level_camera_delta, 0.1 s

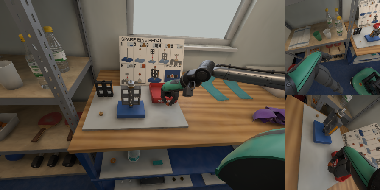R 147 369 414, 12 99 8, -83 6 56, 2, tips 15 35 124, 16 59 126, 7 45 64, -10 42 57, -21 41 52. L -464 80 47, 40 91 -14, 33 -29 -90, 96, tips 15 12 123, 21 -106 124, 4 -106 125, -13 -107 122, -28 -104 102. Base. Head -28 32. Camera 1289, 4 63 78, 100 -7 0

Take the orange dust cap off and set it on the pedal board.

R506509497494482497498t501507498i501493498m500500501r500500500l500500500 L500500500 B500500500
